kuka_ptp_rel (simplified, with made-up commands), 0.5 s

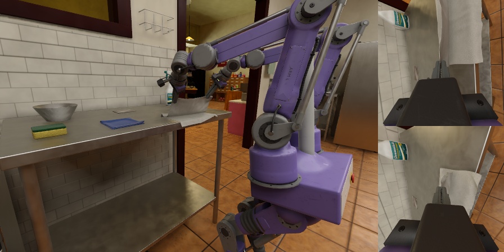R joints -26 -22 96 -30 45 129, 399 -49 1013, 68 0 -73, -73 0 -68, 2. L joints 21 -18 100 48 57 -137, 408 198 1003, 63 -38 -68, -73 0 -68, 2. Torso joints 236. Camera -283 774 1102, 69 -68 -25, -70 -71 2

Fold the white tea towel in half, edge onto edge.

R: PTP_REL {A1 2.03, A2 3.86, A3 -8.08, A4 6.66, A5 3.94, A6 -5.90}
R: GRIP(0.0)
L: PTP_REL {A1 -1.32, A2 2.41, A3 -7.70, A4 -5.01, A5 2.96, A6 5.68}
L: GRIP(0.0)
